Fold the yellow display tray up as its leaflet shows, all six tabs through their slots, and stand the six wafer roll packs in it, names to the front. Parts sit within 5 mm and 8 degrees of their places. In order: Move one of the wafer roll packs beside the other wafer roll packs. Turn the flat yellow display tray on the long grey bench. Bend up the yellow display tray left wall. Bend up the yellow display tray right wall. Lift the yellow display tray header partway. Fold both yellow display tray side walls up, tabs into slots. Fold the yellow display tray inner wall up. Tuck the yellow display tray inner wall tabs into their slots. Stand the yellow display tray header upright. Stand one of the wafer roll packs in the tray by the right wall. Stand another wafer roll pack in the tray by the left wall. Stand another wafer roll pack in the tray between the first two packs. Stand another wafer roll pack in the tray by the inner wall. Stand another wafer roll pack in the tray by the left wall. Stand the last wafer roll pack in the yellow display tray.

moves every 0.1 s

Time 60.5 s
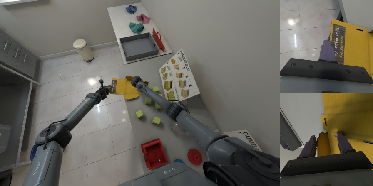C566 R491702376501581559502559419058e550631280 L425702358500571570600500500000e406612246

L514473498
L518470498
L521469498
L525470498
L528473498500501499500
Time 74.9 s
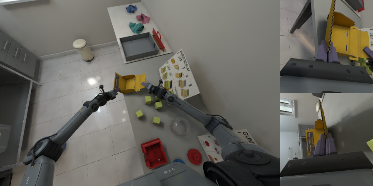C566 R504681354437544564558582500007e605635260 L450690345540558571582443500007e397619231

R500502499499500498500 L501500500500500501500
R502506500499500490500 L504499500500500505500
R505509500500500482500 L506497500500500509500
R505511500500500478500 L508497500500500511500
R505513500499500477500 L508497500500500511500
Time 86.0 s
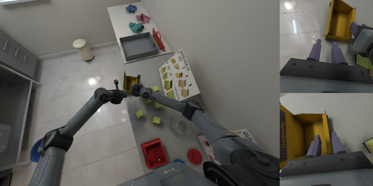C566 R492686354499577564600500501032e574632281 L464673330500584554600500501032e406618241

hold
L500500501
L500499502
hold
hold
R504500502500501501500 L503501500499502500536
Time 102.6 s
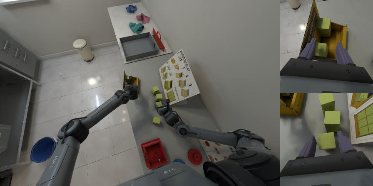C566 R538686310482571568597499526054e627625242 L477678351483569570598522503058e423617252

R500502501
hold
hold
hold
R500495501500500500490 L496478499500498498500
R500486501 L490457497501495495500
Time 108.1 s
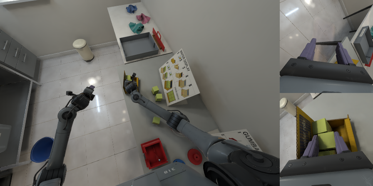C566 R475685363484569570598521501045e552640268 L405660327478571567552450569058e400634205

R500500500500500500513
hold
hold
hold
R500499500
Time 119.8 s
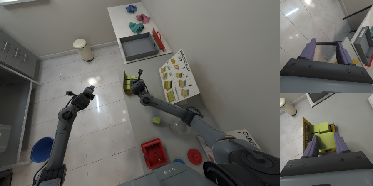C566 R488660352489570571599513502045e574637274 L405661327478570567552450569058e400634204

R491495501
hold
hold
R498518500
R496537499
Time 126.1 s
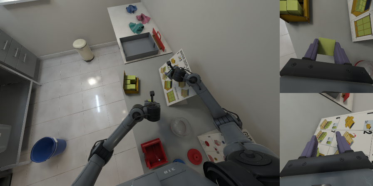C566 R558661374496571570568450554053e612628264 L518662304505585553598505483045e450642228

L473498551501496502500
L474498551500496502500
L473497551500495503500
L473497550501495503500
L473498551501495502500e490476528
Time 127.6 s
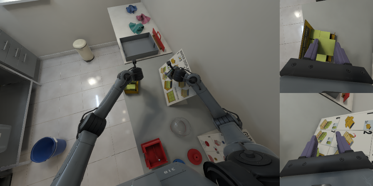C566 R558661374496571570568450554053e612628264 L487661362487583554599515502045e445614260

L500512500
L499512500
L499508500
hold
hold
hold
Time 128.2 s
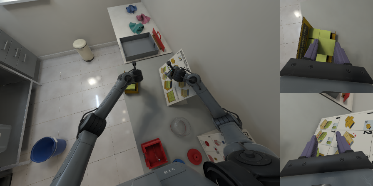C566 R558661374496571570568450554053e612628264 L486666362487583554599515502045e444614260

L499511500
L498522500
L498528499
L498529499
L499529500
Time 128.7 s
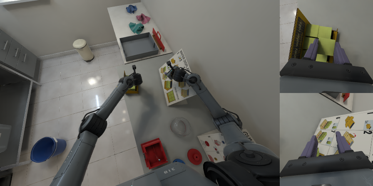C566 R558661374496571570568450554053e612628264 L485677362487583554599515502045e445615259

L499525500
L499519500
L499514500
L499507500
L500502500
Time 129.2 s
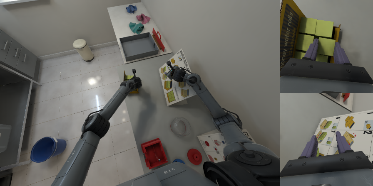C566 R558661374496571570568450554053e612628264 L485686362487583554599515502045e448615259

hold
hold
L500501500500500500510
L500501500500500500508
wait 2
L500499500
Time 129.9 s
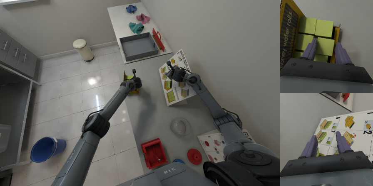C566 R558661374496571570568450554053e612628264 L485687362487583554599515502053e448615259

L500495500
L501490500e496503498
L502484500
L503478499500500500540
L501465493500500500540
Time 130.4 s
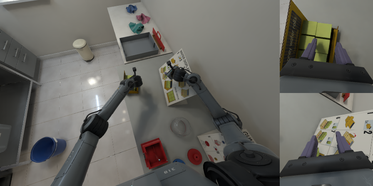C566 R558661374496571570568450554053e612628264 L486679361487583554599515502053e446616259

L497458484500500500540
L491468467500500500537
L488483451
L486493443
L487497442
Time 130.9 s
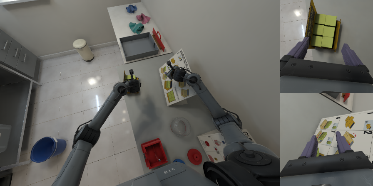C566 R558661374496571570568450554053e612628264 L482665342487583555599514501094e434628246

L487498442
L488498446
L492499467
L497500489
hold
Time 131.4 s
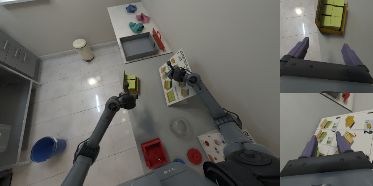C566 R558661374496571570568450554053e612628264 L477663321487583555599514501094e432640228

hold
hold
L500501499
R500500500500500500540
R500500500500500500540
R500500500500500500540
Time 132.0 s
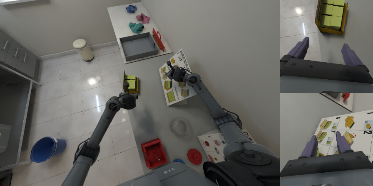C566 R558661374496571570568450554053e612628264 L477664320487583554599515501094e433641228

R500500500500500500540
R500500500500500500528
hold
hold
hold
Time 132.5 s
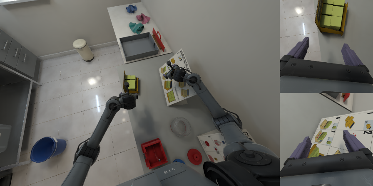C566 R558661374496571570568450554093e612628264 L477664320487583554599515501094e433641228

hold
hold
hold
hold
hold
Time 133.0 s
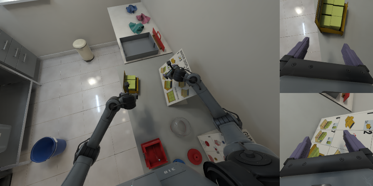C566 R558661374496571570568450554093e612628264 L477664320487583554599515501094e433641228

done
